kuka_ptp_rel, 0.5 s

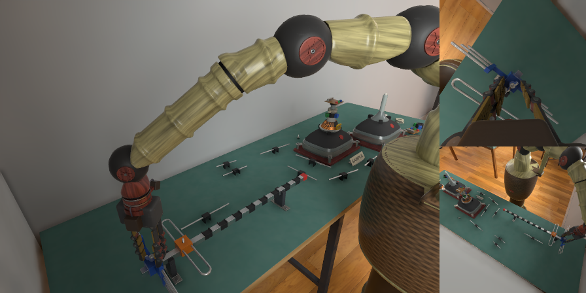R joints -63 61 19 47 0 53 -72, 386 708 873, 0 1 -100, 70 72 1, 39. Torso joints 324. Base. Camera -126 794 1432, 75 -47 -47, -55 -83 -5

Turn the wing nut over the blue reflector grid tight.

PTP_REL {A1 -0.07, A2 0.04, A3 -0.11, A4 0.05, A5 -0.08, A6 0.01, A7 -59.46}
